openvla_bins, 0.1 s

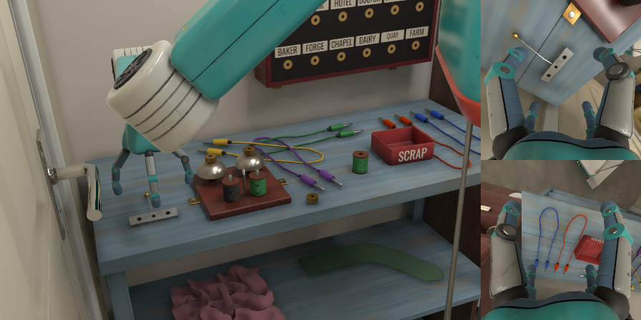R 528 -157 999, 5 89 45, -97 -5 22, 126, tips 0 -73 123, 72 0 123, 0 72 123, -72 0 123. L -157 42 909, 5 89 45, 97 -14 17, 112, tips 0 63 123, 62 0 123, 0 -63 123, -62 0 124. Base. Camera 1324, -5 -89 -45

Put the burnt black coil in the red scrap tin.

128 128 128 128 128 128 255 128 128 128 128 128 128 128 128 128 128 128 128 144 120 130 130 145 136 195 128 127 128 125 128 128 128 131 128 132 128 128 128 128 128
